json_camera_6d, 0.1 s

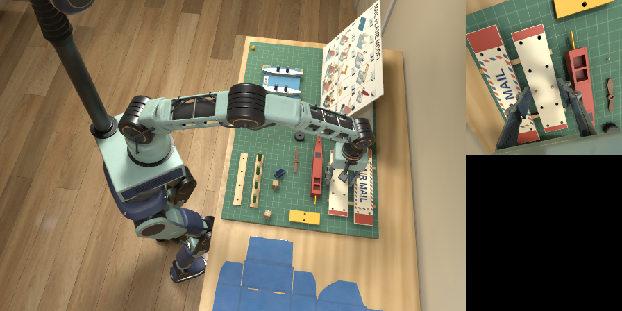R 351 80 1424, 1 50 87, -99 -12 8, 59. Base. Camera 2176, -1 -50 -87
{"arm": {"position": [0.351, 0.080, 1.424], "rotation": [-0.140, 0.859, -0.492, -0.990, -0.116, 0.081], "gripper": 0.059}, "base": [0.000, 0.000, 0.000]}

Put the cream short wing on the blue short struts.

{"arm": {"position": [0.349, 0.076, 1.416], "rotation": [-0.140, 0.859, -0.492, -0.990, -0.115, 0.081], "gripper": 0.055}, "base": [0.000, 0.000, 0.000]}
